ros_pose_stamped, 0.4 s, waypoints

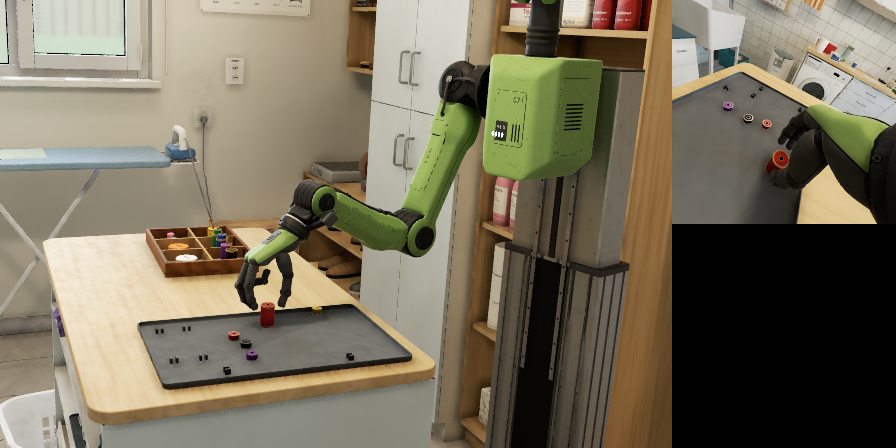R 590 -161 52, 8 16 -98, 97 -26 3, 42, tips 15 18 124, 24 75 125, 6 75 125, -10 40 66. Base. Camera 1434 1067 574, -61 -75 -24, -78 62 5
pose: {position: {x: 0.5902, y: -0.1612, z: 0.0522}, orientation: {x: -0.790, y: -0.607, z: -0.079, w: 0.041}}
gripper: {position: 0.0415}
thumb: {thumb_x: 0.0150, thumb_y: 0.0184, thumb_z: 0.1238}
index: {index_x: 0.0239, index_y: 0.0748, index_z: 0.1254}
middle: {middle_x: 0.0061, middle_y: 0.0750, middle_z: 0.1251}
ring: {ring_x: -0.0099, ring_y: 0.0402, ring_z: 0.0659}
base: {forward: 0.0000, left: 0.0000, turn_left: 0.000}

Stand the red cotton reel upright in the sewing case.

pose: {position: {x: 0.5903, y: -0.1613, z: 0.0431}, orientation: {x: -0.789, y: -0.607, z: -0.080, w: 0.041}}
gripper: {position: 0.0400}
thumb: {thumb_x: 0.0150, thumb_y: 0.0204, thumb_z: 0.1239}
index: {index_x: 0.0239, index_y: 0.0723, index_z: 0.1254}
middle: {middle_x: 0.0061, middle_y: 0.0725, middle_z: 0.1251}
ring: {ring_x: -0.0099, ring_y: 0.0402, ring_z: 0.0660}
